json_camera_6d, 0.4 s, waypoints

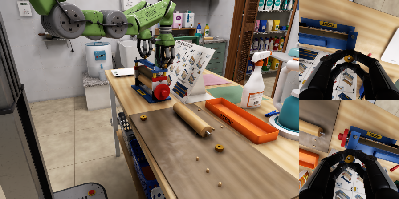R 75 -176 1008, 1 91 40, -67 -29 68, 0, tips 19 -2 146, 18 4 146, -18 2 145, -18 -5 147. L -29 -269 1215, 2 91 40, -53 -33 78, 0, tips 19 6 146, 18 -5 146, -18 -6 146, -18 2 144. Base. Camera 443, -1 -91 -40
{"right": {"position": [0.075, -0.176, 1.008], "rotation": [-0.739, 0.280, -0.613, -0.674, -0.292, 0.679], "gripper": 0.000, "thumb": [0.019, -0.002, 0.146], "index": [0.018, 0.004, 0.146], "middle": [-0.018, 0.002, 0.145], "ring": [-0.018, -0.005, 0.147]}, "left": {"position": [-0.029, -0.269, 1.215], "rotation": [-0.845, 0.232, -0.482, -0.535, -0.331, 0.777], "gripper": 0.000, "thumb": [0.019, 0.006, 0.146], "index": [0.018, -0.005, 0.146], "middle": [-0.018, -0.006, 0.146], "ring": [-0.018, 0.002, 0.144]}, "base": [0.000, 0.000, 0.000]}

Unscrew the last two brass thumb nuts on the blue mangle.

{"right": {"position": [0.075, -0.176, 1.008], "rotation": [0.075, 0.400, -0.914, -0.997, 0.040, -0.065], "gripper": 0.000, "thumb": [0.019, 0.006, 0.142], "index": [0.018, -0.011, 0.139], "middle": [-0.018, -0.010, 0.140], "ring": [-0.018, 0.011, 0.139]}, "left": {"position": [-0.031, -0.268, 1.215], "rotation": [-0.095, 0.398, -0.912, -0.995, -0.024, 0.093], "gripper": 0.000, "thumb": [0.018, -0.004, 0.141], "index": [0.018, 0.007, 0.140], "middle": [-0.018, 0.007, 0.139], "ring": [-0.018, -0.007, 0.139]}, "base": [0.000, 0.000, 0.000]}
